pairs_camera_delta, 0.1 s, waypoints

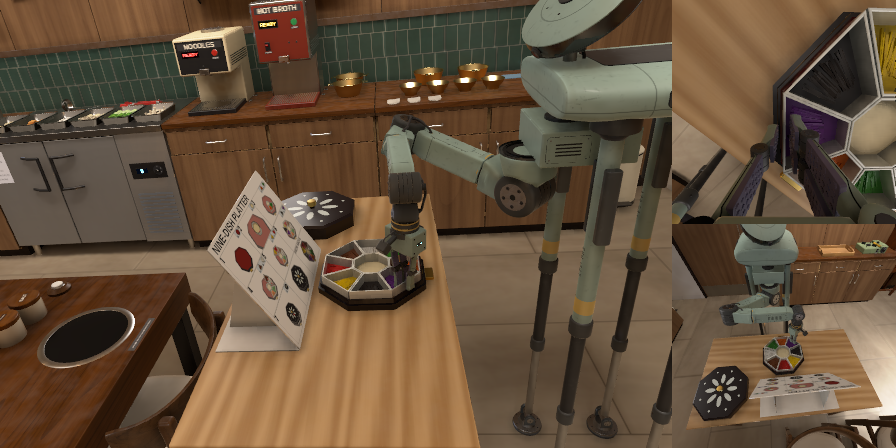R 169 136 1179, 8 87 48, -65 -32 69, 14. Base. Camera 731, -10 -88 -46

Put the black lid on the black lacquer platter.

position x=-5 y=-30 z=-12 rotation rx=+0.2 ry=+0.2 rz=-0.2 | base forward=+0 left=-1 turn_left=+0.0
